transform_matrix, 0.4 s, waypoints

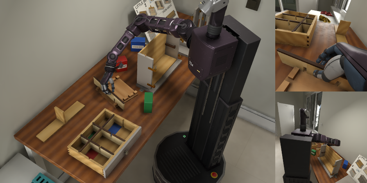R 470 -282 62, -12 50 -86, 97 22 0, 16, tips 12 25 104, 20 54 105, 5 54 105, -8 34 56, -18 33 50. Base. Camera 960 910 1396, -34 -61 -72, -88 47 2
matrix: -0.192 0.974 -0.116 0.470 0.837 0.225 0.499 -0.282 0.513 -0.001 -0.859 0.062; gripper: 0.016; thumb: 0.012 0.025 0.104; index: 0.020 0.054 0.105; middle: 0.005 0.054 0.105; ring: -0.008 0.034 0.056; little: -0.018 0.033 0.050
base: 0.000 0.000 0.000

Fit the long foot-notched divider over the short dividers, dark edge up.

matrix: -0.192 0.975 -0.115 0.470 0.837 0.224 0.499 -0.281 0.512 0.000 -0.859 0.060; gripper: 0.009; thumb: 0.012 0.029 0.104; index: 0.020 0.050 0.105; middle: 0.005 0.049 0.105; little: -0.017 0.033 0.050
